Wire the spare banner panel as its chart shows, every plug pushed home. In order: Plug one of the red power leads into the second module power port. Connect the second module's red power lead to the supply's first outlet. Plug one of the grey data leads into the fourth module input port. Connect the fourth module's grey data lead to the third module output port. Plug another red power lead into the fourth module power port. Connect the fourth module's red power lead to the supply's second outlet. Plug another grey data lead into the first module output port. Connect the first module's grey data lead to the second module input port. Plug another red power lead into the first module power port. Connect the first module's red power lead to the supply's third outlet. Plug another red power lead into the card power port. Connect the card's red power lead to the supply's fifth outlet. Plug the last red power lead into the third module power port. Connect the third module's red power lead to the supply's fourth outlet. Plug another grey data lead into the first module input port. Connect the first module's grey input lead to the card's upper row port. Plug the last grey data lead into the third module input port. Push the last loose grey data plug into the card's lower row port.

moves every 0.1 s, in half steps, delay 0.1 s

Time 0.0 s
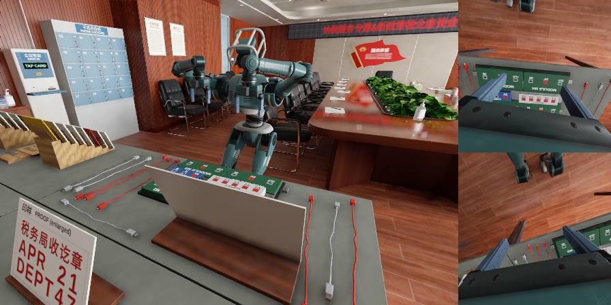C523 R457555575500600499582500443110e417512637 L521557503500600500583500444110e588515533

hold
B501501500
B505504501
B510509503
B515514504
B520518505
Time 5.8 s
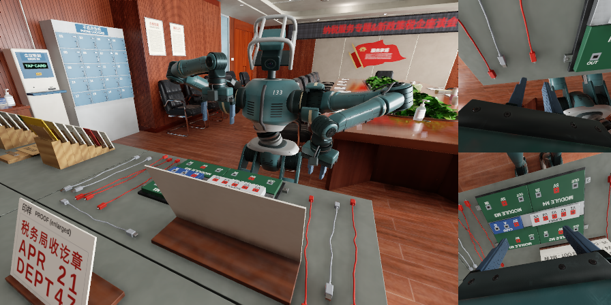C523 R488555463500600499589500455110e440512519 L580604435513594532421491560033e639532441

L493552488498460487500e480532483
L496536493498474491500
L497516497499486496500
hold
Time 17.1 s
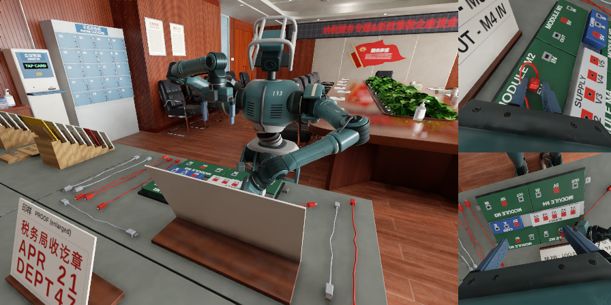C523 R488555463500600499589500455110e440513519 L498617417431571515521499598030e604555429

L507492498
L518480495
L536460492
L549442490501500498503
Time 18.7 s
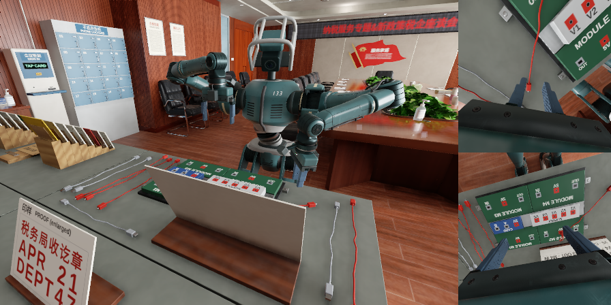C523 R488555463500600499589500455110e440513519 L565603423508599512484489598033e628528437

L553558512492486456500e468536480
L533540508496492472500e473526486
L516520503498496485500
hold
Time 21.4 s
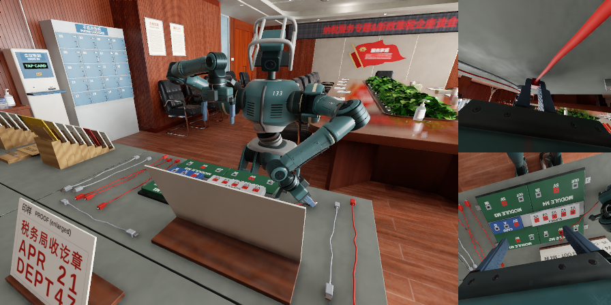C523 R488555463500600499589500455110e440513519 L577623426567573514480500598015e601540429

L475432501486498540500
L461420503481496555500
L448418505480496565500
L436420506481498569500e596466533
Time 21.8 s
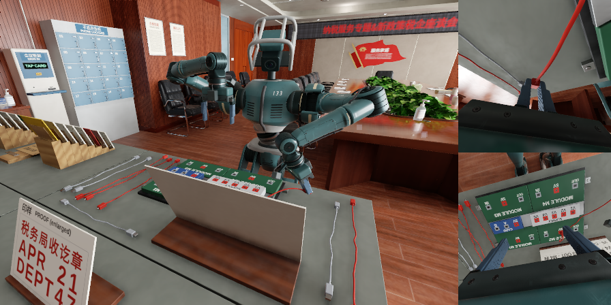C523 R489555463500600499589500455110e440513519 L569607426535594504477505597015e619530433

L420430509480498571500e581482531
L409444512482496574500e565500526
L397464517482496574500e549516517
L390480517482496574500e529526509
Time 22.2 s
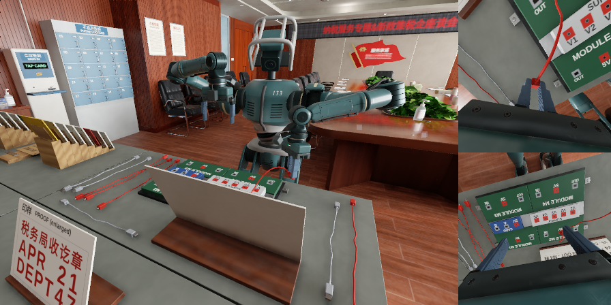C523 R489555463500600499589500455110e440513519 L548594429477597488471506596015e633528439

L388496518484496573500e515534500
L394506518487498569500
L413526518490500555500
L437544514492500541500
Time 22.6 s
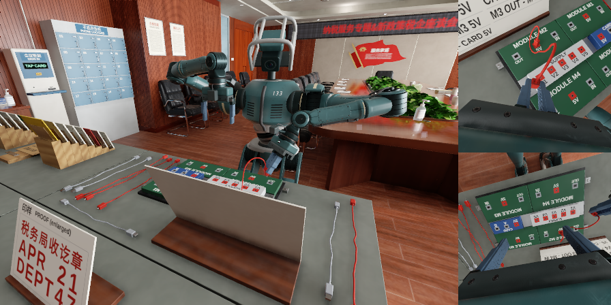C523 R489555463500600499589500455110e440513519 L528597433439576479468501595015e634537438

L464556510497500524500
L486558506499500510500
L498546501
L500530500
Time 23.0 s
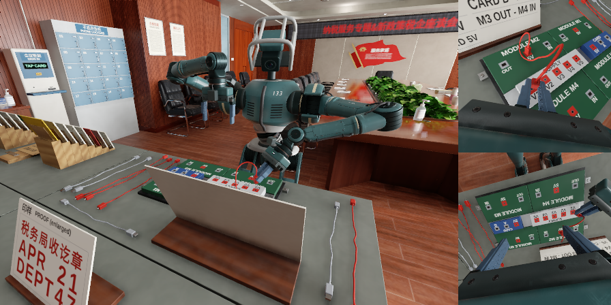C523 R489555463500600499589500455110e440513519 L524606434433571478468500595015e633546436

L501514498e497502497
Le496496499
hold
hold
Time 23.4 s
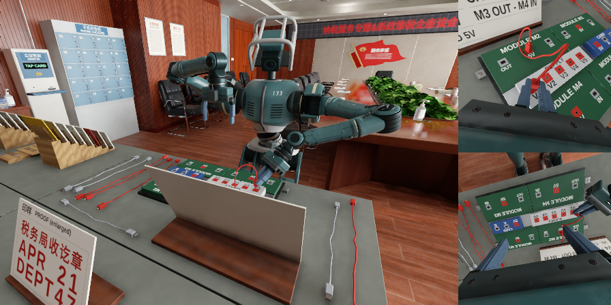C523 R489555463500600499589500455110e440513519 L524608433433571478468500595015e632547436

L500504500
L500508500502500501500
L502510501
L502510501
L500510500
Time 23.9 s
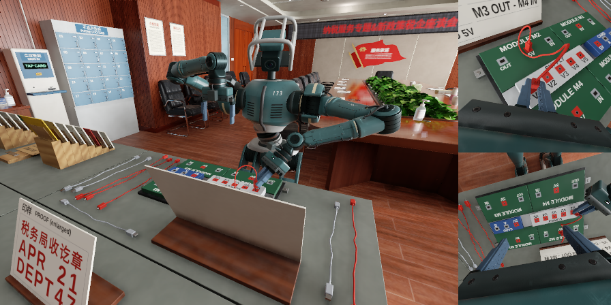C523 R488555463500600499589500455110e440513519 L525609433433571479468499595015e632548436

L500510500
L500512500
L502514501
L502518501
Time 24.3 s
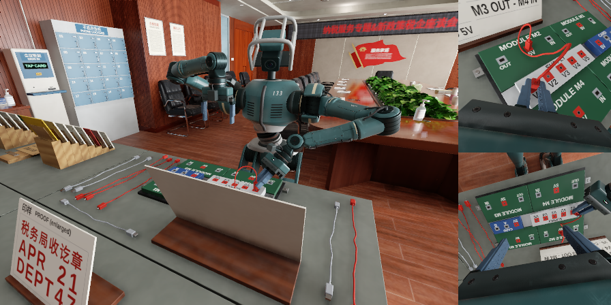C523 R489555463500600499589500455110e440513519 L525610434433570478468499595015e632549436

L500520500
L500522500
L500526500
L500530500
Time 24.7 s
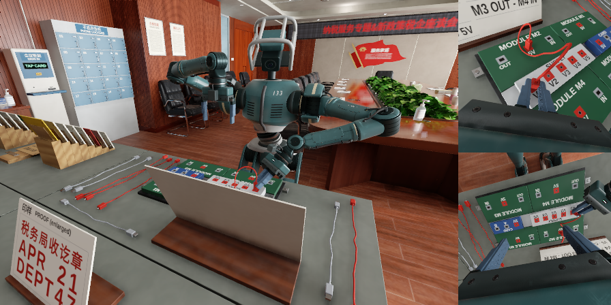C523 R489555463500600499589500455110e440513519 L525611434432570478468500595015e633550436

L500532500
hold
L500528500
hold
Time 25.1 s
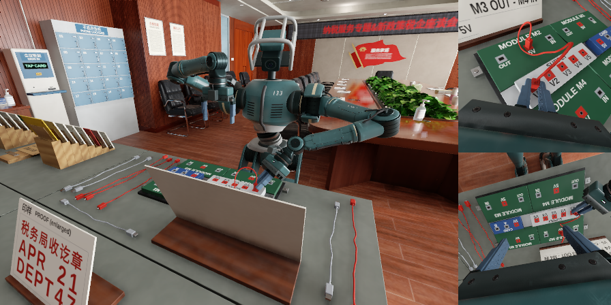C523 R489555463500600499589500455110e440513519 L525612433432569478468499595015e633551436

hold
R486500498496500501500 L500516500
R470500501491500502500 L500506500504500495515
R446500507484502506500 L499502502e493488496
R428500510477502508500 L499496502
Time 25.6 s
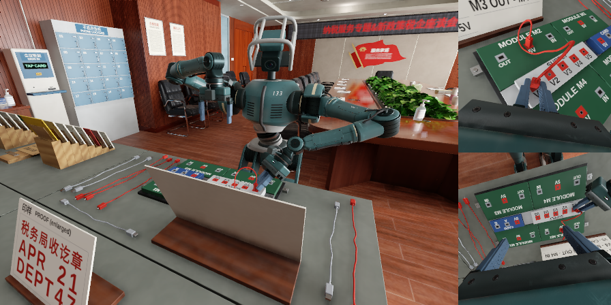C523 R481555464497600491589498454110e436514524 L524612433433571479468499595030e632550436

R408498514470502508500 L507490504
R393498516465502510500 L515480505
R388502516465502510500e455540608 L529462507
R390506517465502510500e464544610 L542442513500500500503
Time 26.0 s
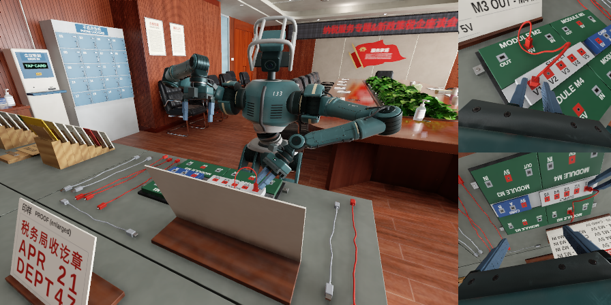C523 R459555467491594467589493454110e426521544 L529606435433571479468499595030e636547437

R392514518464504510500e473556611 L548422514
R395522516464504510500e482562609 L548410513
R408530514468502509500 L538400505499500498500
R428532512474502509500 L526402495495504496500
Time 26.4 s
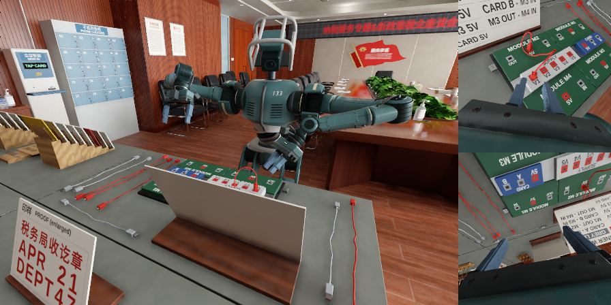C523 R440559470485584447589488455110e422533566 L537590437433571478468499595033e648539446

R450530508479502506500 L518418474486512492500
R470522503486502504500 L514440452475520486500
R487512500 L516472427464530481500
L518496412458538475500
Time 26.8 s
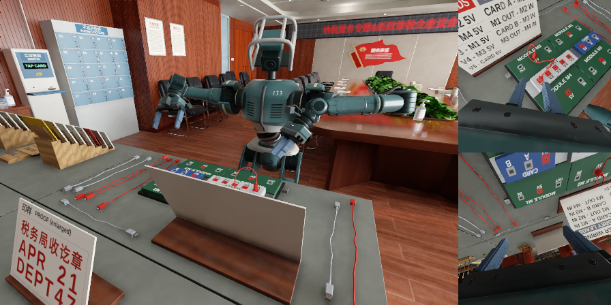C523 R433564471482577439588486456110e422539575 L541577428437573475483518597033e650535449

R498500499500500500500 L523518403454542472500
L524528401451544468500e486496490
L522534400452546467500e481494486
L522538400454546465500e476498482
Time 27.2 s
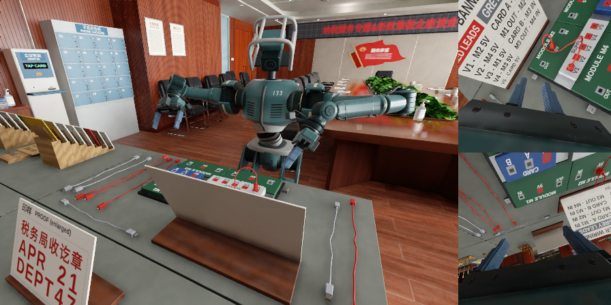C523 R432563471482577439589486456110e422539575 L546581408445577469519549585033e648534446

L524542401456546466500e474502482
L524538401457548464500
L524538401457548462500
L523538403462548461500
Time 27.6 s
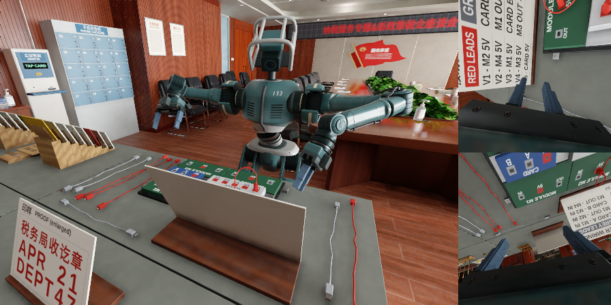C523 R432564471482577439588486456110e422539575 L551591384454580461562560550033e642535442

L523540403462548459500
L523540404464548460500
L521544410467548459500
L520548414467550457500
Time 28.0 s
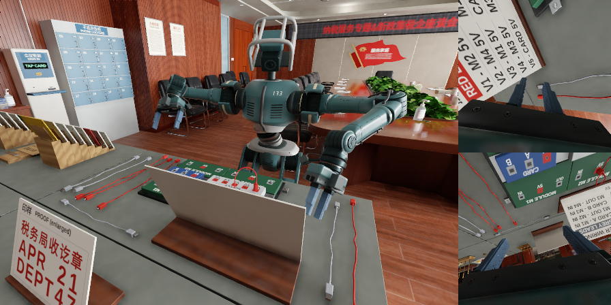C523 R432564471482577439588486456110e422539575 L555598367463582456587548515033e633537437

L520554420469550457500
L518560426472550456500
L515562436475544459500
L512558445478540462500
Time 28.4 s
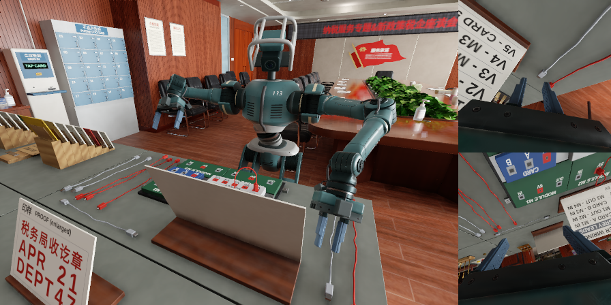C523 R432564471482577439588486456110e422539575 L559611351472583451595518476033e621543432

L509544463483530472500
L505528476489520482500
L503514489
L501504496499502498500
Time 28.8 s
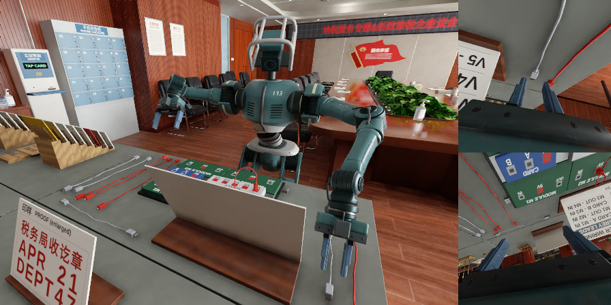C523 R432564471482577439588486456110e422539575 L561617345476582448592502460033e616548430

hold
hold
hold
hold
L495506494493500502500
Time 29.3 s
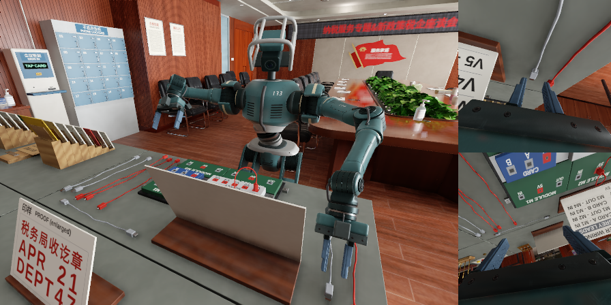C523 R432564471482577439588486456110e422539575 L561617345476582448592502460033e616547430

L493514489488502505500e496504499
L488526484483502507500
L487530479479502508500
L488534484483502507500
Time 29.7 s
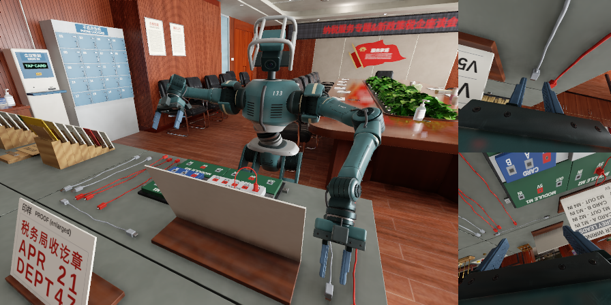C523 R432564471482577439588486456110e422539575 L558622342472575440591501459033e614550430

L493528489490502505500
L497520495495500503500
L499512498
hold
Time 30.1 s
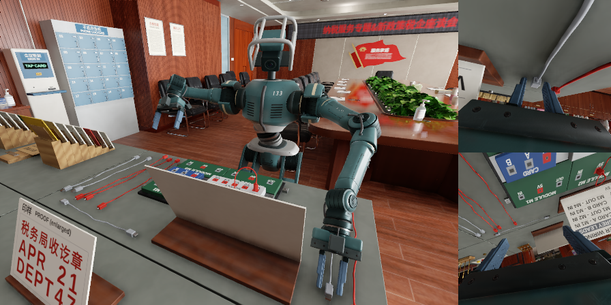C523 R432564471482577439588486456110e422539575 L557626340470571436591501459033e612553430

hold
L500502500
L500502500501500498467
hold
L502502499
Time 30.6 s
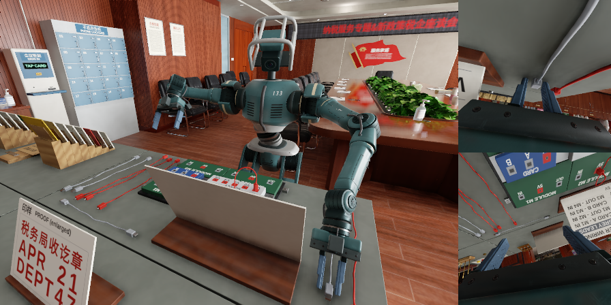C523 R432564471482577439588486456110e422539575 L557626341470571436591501458020e612553430

hold
hold
hold
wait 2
L502494501
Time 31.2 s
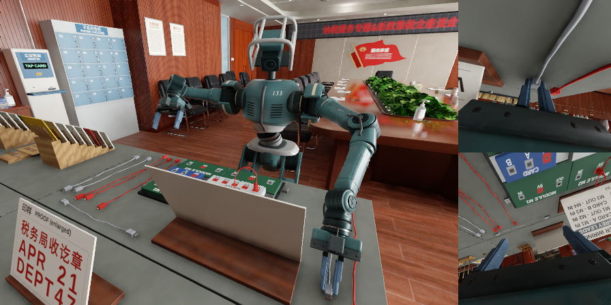C523 R432564471482577439588486456110e422539575 L557626340470571436591501459015e612553430

L499484502
L495466511504500499500
L489452524509500497500
L484438539515500492500
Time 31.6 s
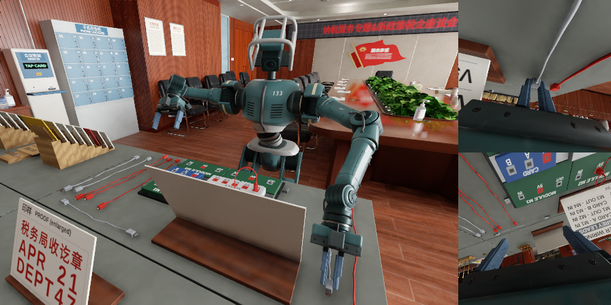C523 R432564471482577439588486456110e422539575 L556619344472574439591501459015e615549430

L479436554522500488500
L473434567525500487500
L469436574527500485500
L467440580529500486500
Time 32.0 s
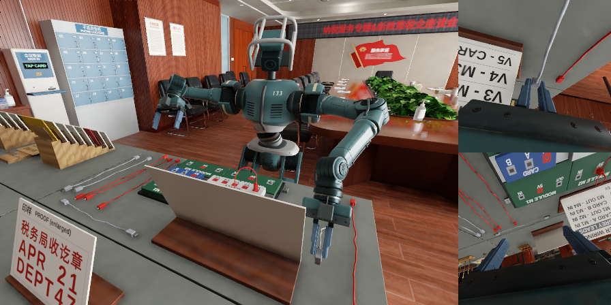C523 R432564471482577439588486456110e422539575 L552607356479585451591499459015e616538431

L466442584529500486500e484450506
L466444586527500487500e476452503
L466444586527500487500
L463444587527502487500
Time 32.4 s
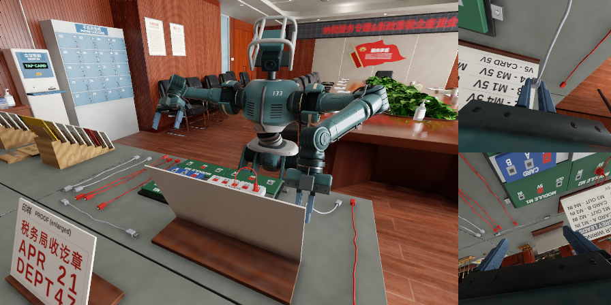C523 R432564471482577439588486456110e422539575 L545595373487594469591499458015e613529432

L466446586527502487500
L463442587525500487500
L464444585524500489500
L464442585524500489500
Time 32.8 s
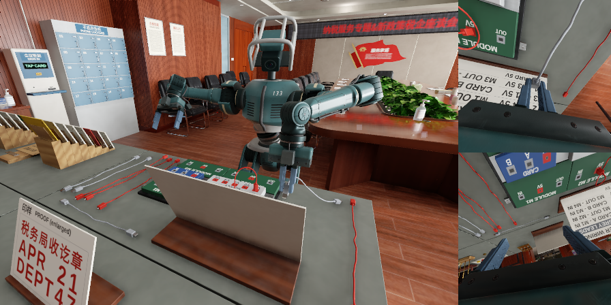C523 R432564471482577439588486456110e422539575 L538583391496599486590498457015e606522433

L466444584524500489500
L466442586524500489500e457468512
L466444586524500489500e456470514
L466446586526500489500e454474513
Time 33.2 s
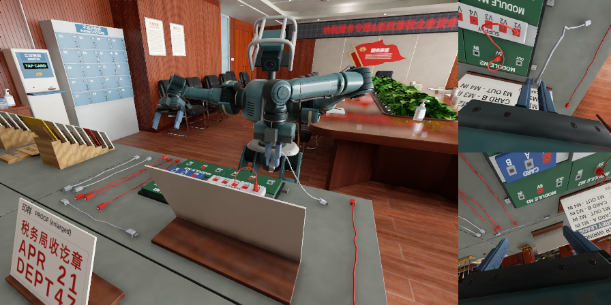C523 R432564471482577439588486456110e422539575 L530570411505600506590498457015e598515435

L465452588526500489500
L464460591527500487500
L463474595527500487500
L462492597527500487500
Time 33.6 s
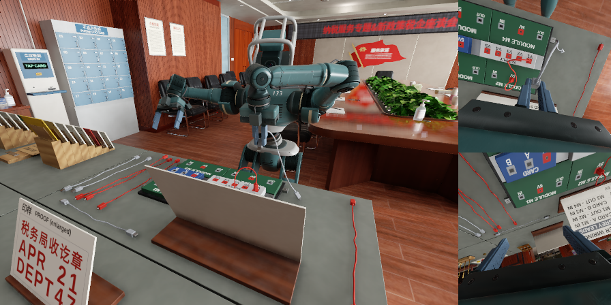C523 R432564471482577439588486456110e422539575 L523563428513597522590498456015e588513438

L462508597529500488500
L462522597529502488500e448518505
L463530595529500488500
L464540591527500487500
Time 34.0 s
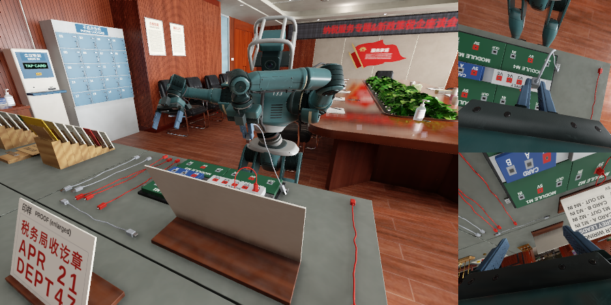C523 R432564471482577439588486456110e422539575 L515566449522589541590499456015e577516439

L465544588526500489500
L466548586524500489500
L466552584524500490500e450544508
L472558573521500492500e453544509
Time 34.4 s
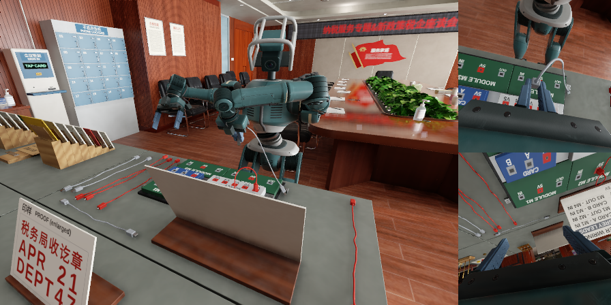C523 R432564471482577439588486456110e422539575 L508576467529578556589499455015e567526440

L476568558517500493500
L485580537512500495500
L492592520507500498500
L498594506
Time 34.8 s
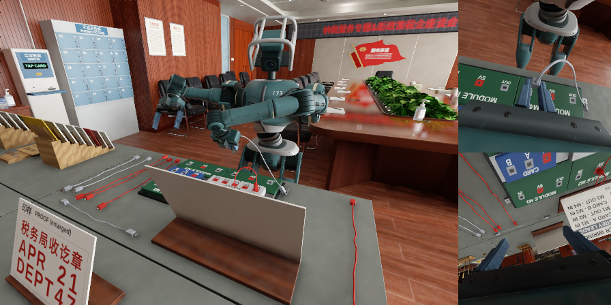C523 R432564471482577439588486456110e422539575 L504592475532571563589500455015e560537441

L500592500e489546503
L500582500e493538504
L500566500e493532504
L502546501
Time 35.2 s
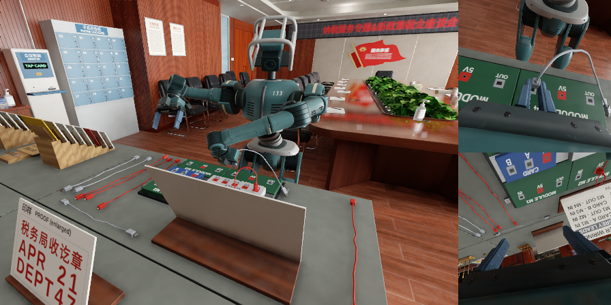C523 R432564471482577439588486456110e422539575 L504609476532571563589500455015e558546441

L501526498
L501510498
L500504500
hold
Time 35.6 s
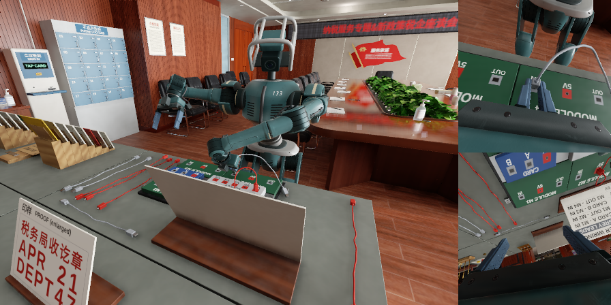C523 R432564471482577439588486456110e422539575 L504613475532571563589500455015e557548442

hold
hold
L502500501502500499500
L502502501506500495500
L500506500
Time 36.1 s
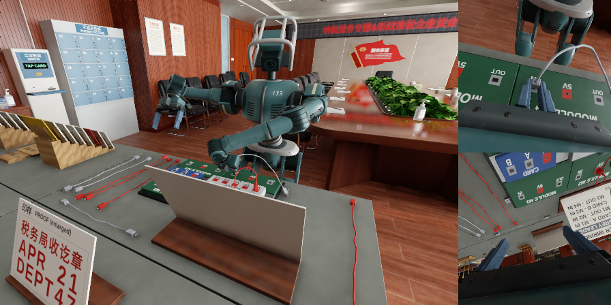C523 R432564471482577439588486456110e422539575 L505613476533569565589500455015e557549442

L500510500
L502510501
L500510500
L500510500
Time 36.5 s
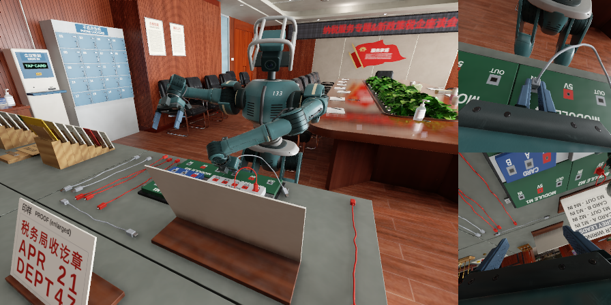C523 R432564471482577439588486456110e422539575 L505615475533569565589499455015e556551442

L502512501
L501514502
L501516502
L499516502
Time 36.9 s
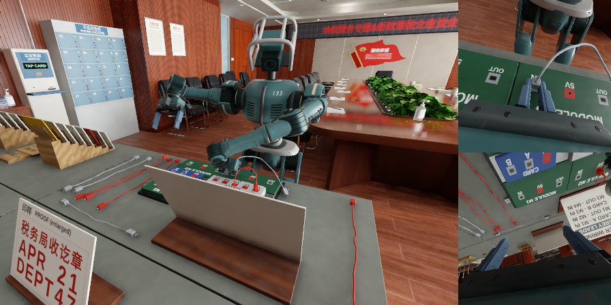C523 R433564471482577439588486456110e422539575 L505616475533568565589500455015e556552443

L501520502
L501522502
L501524502
R500500500 L501522502
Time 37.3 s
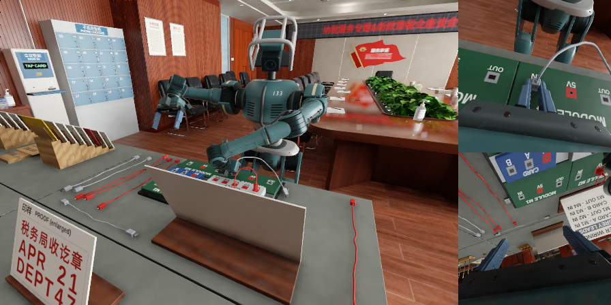C523 R433564471482577439588486456110e422539575 L505618475533568565589499455015e556553443

L501526502
hold
L501528502
hold
hold
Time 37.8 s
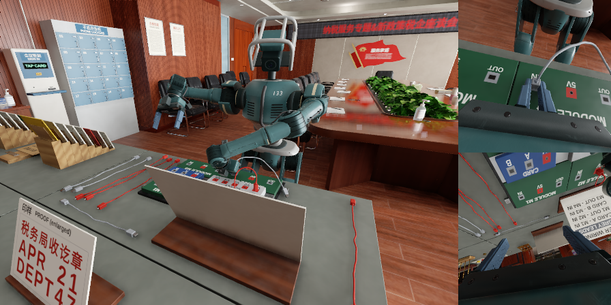C523 R433563471482577439589486456110e422539575 L505618475534567566589500455015e556554443

L501514502
L501504502496498501515
L501502502
hold
L500498500499500502500
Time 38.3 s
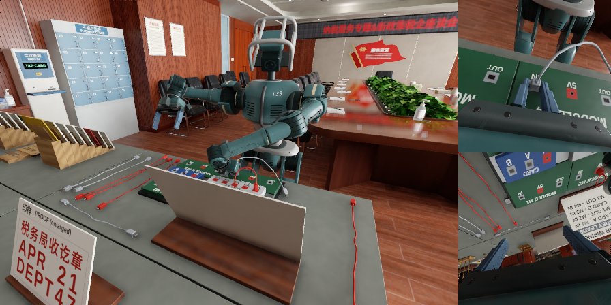C523 R432564471482577439588486456110e422539575 L505618476533568565589499455030e556553443

L499498498
L496492493
L492482485
L486462471
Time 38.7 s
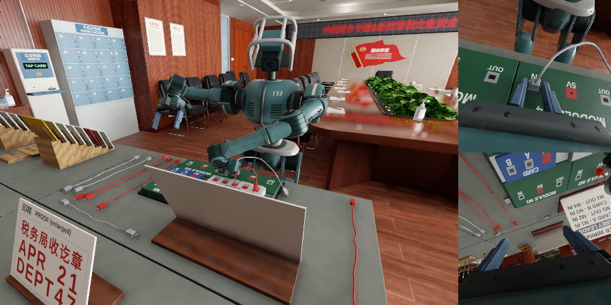C523 R433563471482577439588486456110e422539575 L504617475533569565590500455030e556552443

L477444458
L475424453
L476410455e474458517
L482396463
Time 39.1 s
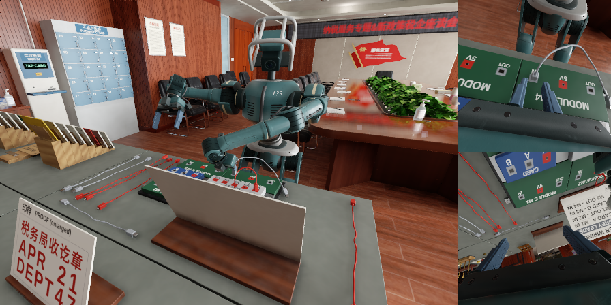C523 R433564471482577439588486456110e422539575 L500604466533569565590500455030e553546445

L489392476498500499500
L502396480494496500500
L516408476484492504500
L534428458471484506500
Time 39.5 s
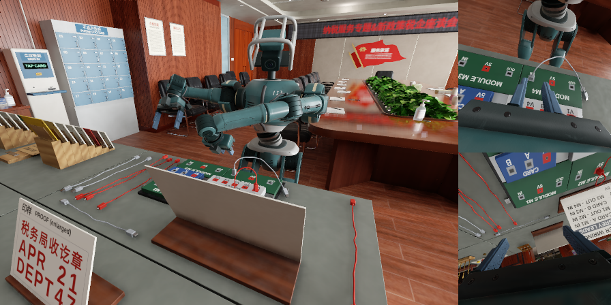C523 R432564471482577439588486456110e422539575 L499582461531571563590499457030e555534444

L547446441460478509500e590412471
L562460425453472511500e608410474
L572468415450470512500e620420482
L578472409454470515500e622436489
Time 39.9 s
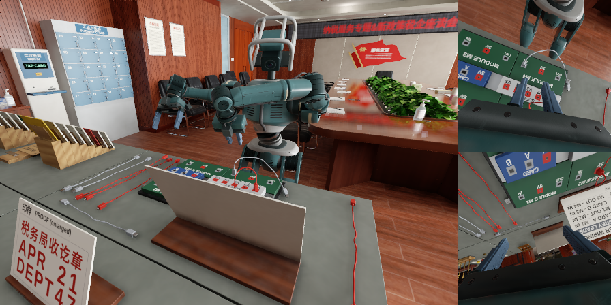C523 R432564471482577439588486456110e422539575 L510571448517589543596494474030e577516439

L578474407458472514500e620452497
L580478407462474516500e616466502
L580484407464474516500e613478505
L583490406465474519500e614490509
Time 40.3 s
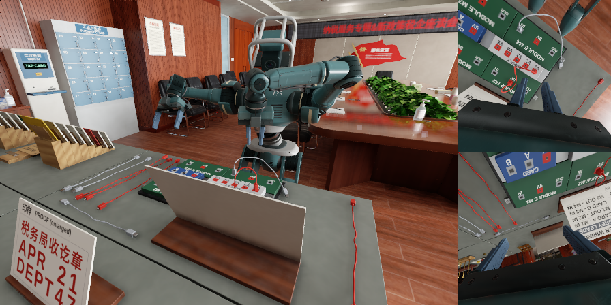C523 R432564471482577439589486456110e422539575 L526566429500599516600501495030e602508439

L583494406467474519500e611500513
L585496405466474521500e608512516
L583496406468474522500e602520521
L585498407470474524500e600530522
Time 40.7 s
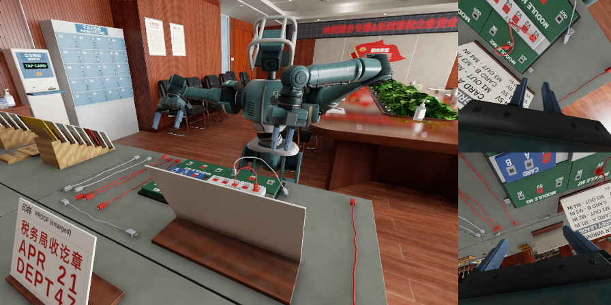C523 R433564471482577439588486456110e422539575 L544565409484598490598517512030e625510443

L585496407472474525500e593536524
L585496407471474527500e589550525
L582496408471476527500e583566523
L577498417473478525500
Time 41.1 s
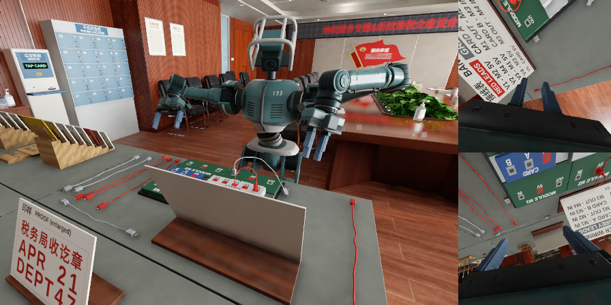C523 R433564471482577439588486456110e422539575 L561564390470589466589539524030e644521448

L568496427478482523500
L549496448484488518500
L531496466490492512500
L513498483494496505500
